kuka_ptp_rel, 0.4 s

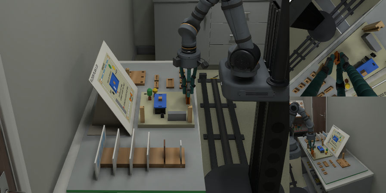R joints -84 104 12 138 -9 35 -31, 300 71 93, 0 0 -100, -3 100 0, 22. Torso joints 702. Base. Camera 334 1670 958, 9 -87 -48, -100 -8 -4

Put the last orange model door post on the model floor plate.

PTP_REL {A1 -0.01, A2 -0.01, A3 -0.03, A4 0.02, A5 -0.05, A6 0.01, A7 0.06}
GRIP(37.1)
